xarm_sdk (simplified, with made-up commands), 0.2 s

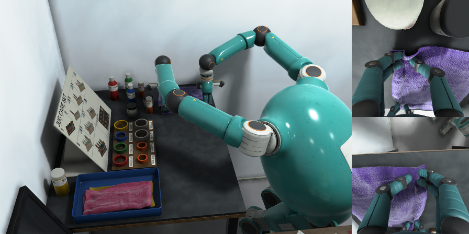R 510 -60 18, 0 0 -100, -71 70 0, 10, tips 0 -5 145, 12 23 146, -12 22 146. L 656 68 18, -2 2 -100, 70 -71 -3, 13, tips 0 6 146, 12 -23 147, -12 -25 146. Base. Camera -345 1166 1110, 51 -60 -61, -77 -63 -3
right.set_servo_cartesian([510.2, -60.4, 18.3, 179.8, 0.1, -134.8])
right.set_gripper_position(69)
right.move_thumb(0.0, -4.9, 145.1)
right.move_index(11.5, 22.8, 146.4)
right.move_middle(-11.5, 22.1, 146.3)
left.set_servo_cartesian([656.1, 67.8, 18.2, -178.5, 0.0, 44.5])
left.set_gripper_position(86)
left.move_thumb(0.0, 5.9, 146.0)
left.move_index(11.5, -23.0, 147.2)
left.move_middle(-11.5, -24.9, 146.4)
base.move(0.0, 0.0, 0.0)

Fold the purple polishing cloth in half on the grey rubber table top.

right.set_servo_cartesian([509.9, -60.4, 15.9, 179.8, -0.1, -134.8])
right.set_gripper_position(0)
right.move_thumb(0.0, 7.4, 138.9)
right.move_index(11.5, 11.5, 143.6)
right.move_middle(-11.5, 10.8, 143.5)
left.set_servo_cartesian([656.2, 67.9, 14.9, -178.5, 0.1, 44.5])
left.set_gripper_position(0)
left.move_thumb(0.0, 0.0, 143.0)
left.move_index(11.5, -16.0, 145.7)
left.move_middle(-11.5, -20.4, 145.9)
base.move(-0.1, 0.1, 0.0)
